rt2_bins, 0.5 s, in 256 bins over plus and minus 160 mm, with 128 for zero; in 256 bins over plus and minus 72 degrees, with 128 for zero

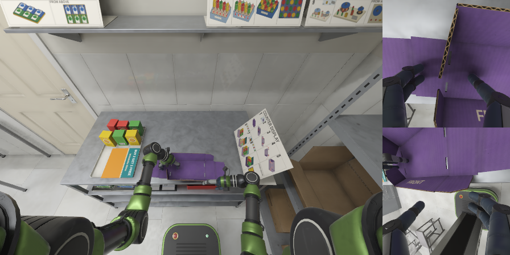R 371 -117 898, 11 57 -81, 0 -82 -57, 84, tips 0 -51 146, 12 50 147, -12 50 146. L 495 141 860, 0 -1 -100, -3 -100 1, 84, tips 0 51 146, 12 -50 147, -12 -50 147. Base. Head 0 50. Camera 109 0 1748, 64 0 -77, 0 -100 0

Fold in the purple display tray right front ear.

0 171 143 140 128 128 128 85 128 128 128 128 128 128 128 128 128 127 128 125 128 128 128 85 128 128 128 128 128 128 128 128 128 128 128 128 128 128
